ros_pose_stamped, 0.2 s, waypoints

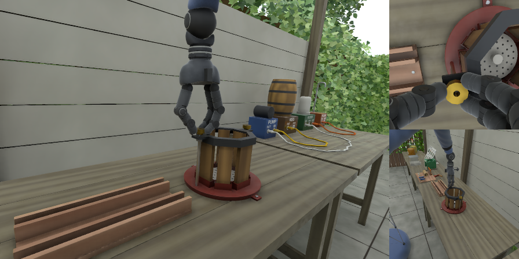R 552 -579 190, -4 -4 -100, -70 -71 6, 15, tips 0 -19 176, 15 17 177, -15 19 178. Base. Camera 409 -43 297, 27 -94 -20, -96 -29 6
pose: {position: {x: 0.5519, y: -0.5791, z: 0.1899}, orientation: {x: 0.924, y: -0.380, z: -0.012, w: 0.026}}
gripper: {position: 0.0149}
thumb: {thumb_x: 0.0000, thumb_y: -0.0193, thumb_z: 0.1755}
index: {index_x: 0.0152, index_y: 0.0174, index_z: 0.1775}
middle: {middle_x: -0.0152, middle_y: 0.0188, middle_z: 0.1776}
base: {forward: 0.0000, left: 0.0000, turn_left: 0.000}

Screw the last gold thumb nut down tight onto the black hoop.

pose: {position: {x: 0.5528, y: -0.5799, z: 0.1882}, orientation: {x: 0.820, y: -0.572, z: -0.019, w: 0.022}}
gripper: {position: 0.0002}
thumb: {thumb_x: 0.0000, thumb_y: 0.0069, thumb_z: 0.1627}
index: {index_x: 0.0152, index_y: -0.0034, index_z: 0.1686}
middle: {middle_x: -0.0152, middle_y: -0.0050, middle_z: 0.1668}
